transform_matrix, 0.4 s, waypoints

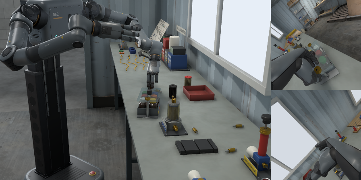R 614 -66 473, -8 97 -22, 100 7 -7, 96, tips 17 -13 122, 29 106 123, 6 107 125, -18 107 121. L 519 249 119, -1 1 -100, -55 84 1, 33, tips 17 -22 124, 26 -72 125, 6 -71 124, -13 -40 66. Base. Camera 1547 -1156 692, -59 73 -33, 78 63 0
right matrix: 0.051 0.995 -0.084 0.614 0.222 0.070 0.972 -0.066 0.974 -0.068 -0.218 0.473; gripper: 0.096; thumb: 0.017 -0.013 0.122; index: 0.029 0.106 0.123; middle: 0.006 0.107 0.125; ring: -0.018 0.107 0.121
left matrix: -0.837 -0.547 -0.012 0.519 -0.547 0.837 0.006 0.249 0.007 0.012 -1.000 0.119; gripper: 0.033; thumb: 0.017 -0.022 0.124; index: 0.026 -0.072 0.125; middle: 0.006 -0.071 0.124; ring: -0.013 -0.040 0.066
base: 0.000 0.000 0.000

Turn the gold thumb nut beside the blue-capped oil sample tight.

right matrix: 0.051 0.995 -0.083 0.614 0.223 0.070 0.972 -0.066 0.974 -0.068 -0.218 0.473
left matrix: -0.250 -0.968 -0.008 0.521 -0.968 0.250 -0.001 0.246 0.003 0.007 -1.000 0.120; thumb: 0.018 -0.021 0.124; index: 0.026 -0.071 0.125
